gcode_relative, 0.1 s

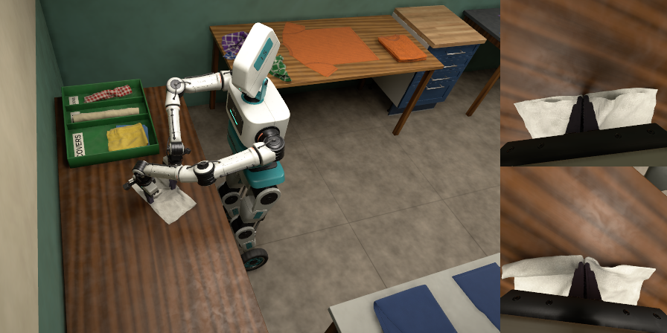R 443 25 15, 10 4 -99, -40 92 0, 2. L 564 82 14, -10 -6 -99, 45 -89 0, 3. Base. Camera 687 1254 1606, -31 -59 -74, -93 34 12

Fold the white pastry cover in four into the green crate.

T1 G91 G1 X0.0 Y0.1 Z4.5 A0.0 B0.2 C0.4 S0.0
T2 G91 G1 X-0.1 Y0.5 Z4.5 A0.0 B-0.1 C-0.2 S0.0
